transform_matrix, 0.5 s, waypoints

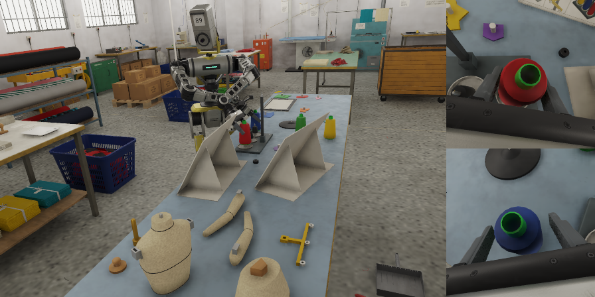R 289 247 78, -3 71 -71, 100 5 0, 88. L 606 97 113, 51 49 -71, 69 -73 0, 59. Base. Camera 2317 -311 712, -92 15 -37, 18 98 -6
right matrix: -0.031 0.999 -0.034 0.289 0.707 0.046 0.706 0.247 0.707 -0.003 -0.707 0.078; gripper: 0.088
left matrix: 0.517 0.687 0.511 0.606 0.484 -0.727 0.487 0.097 0.706 -0.005 -0.709 0.113; gripper: 0.059
base: 0.000 0.000 0.000

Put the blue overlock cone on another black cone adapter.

right matrix: -0.030 0.999 -0.032 0.288 0.706 0.044 0.707 0.247 0.708 -0.001 -0.707 0.078
left matrix: 0.517 0.686 0.512 0.605 0.485 -0.728 0.485 0.096 0.705 -0.003 -0.709 0.095; gripper: 0.049
